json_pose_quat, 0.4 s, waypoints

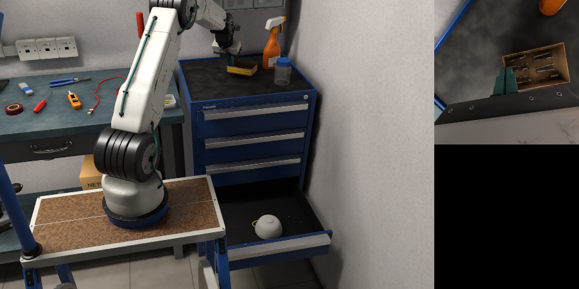R 937 -463 611, 35 -26 -90, -58 -81 1, 2. Camera -590 -104 1258, 81 -16 -57, -20 -98 -1
{"arm": {"position": [0.937, -0.463, 0.611], "rotation": [0.071, 0.928, -0.298, 0.213], "gripper": 0.002}}

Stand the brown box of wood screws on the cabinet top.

{"arm": {"position": [0.948, -0.463, 0.592], "rotation": [0.071, 0.928, -0.294, 0.216], "gripper": 0.000}}
